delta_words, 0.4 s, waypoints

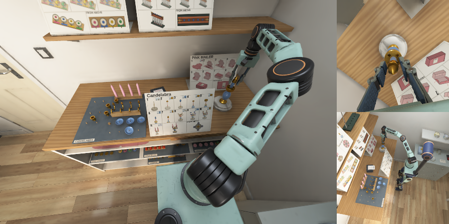R 446 475 622, 1 100 0, -92 0 40, 37. Base. Head -7 53. Camera 714, 0 80 60, 100 0 0

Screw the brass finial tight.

R left 1 tipaway 0 close 36
